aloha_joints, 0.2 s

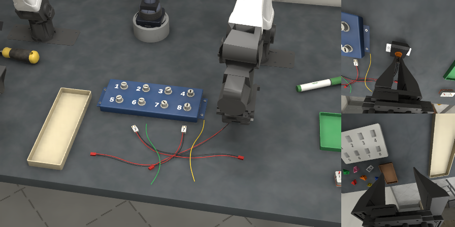R joints 1 25 75 80 90 2, 396 -295 116, -1 0 -100, 1 100 0, 75. L joints 4 11 111 64 90 5, 299 277 45, -11 0 -99, -1 100 0, 10. Camera 1236 325 1000, -67 -15 -72, -19 98 -3
[0.077, 0.198, 1.938, 1.117, 1.566, 0.084, 0.14, 0.015, 0.437, 1.314, 1.404, 1.575, 0.027, 1.00]

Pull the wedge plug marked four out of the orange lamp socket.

[0.077, 0.198, 1.938, 1.117, 1.566, 0.085, 0.01, 0.015, 0.437, 1.314, 1.404, 1.575, 0.027, 1.00]
